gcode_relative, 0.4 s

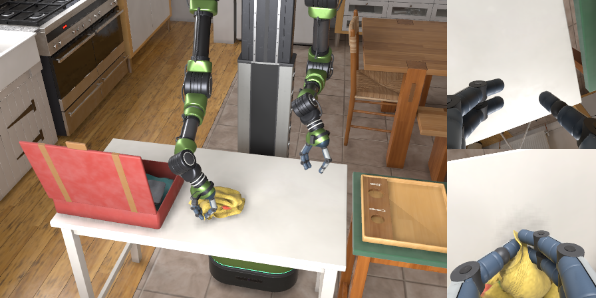R 590 -113 46, 1 0 -100, -4 -100 0, 0, tips 0 -8 145, 12 4 147, -12 6 147. L 388 264 174, 26 0 -97, 48 87 13, 40, tips 0 29 145, 12 -28 146, -12 -28 146. Base. Camera 1862 276 1232, -81 -20 -56, -23 97 -1

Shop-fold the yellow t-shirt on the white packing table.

T1 G91 G1 X0.1 Y0.2 Z37.0
T2 G91 G1 X-0.6 Y-0.1 Z36.7 A0.0 B0.0 C0.0 S40.2
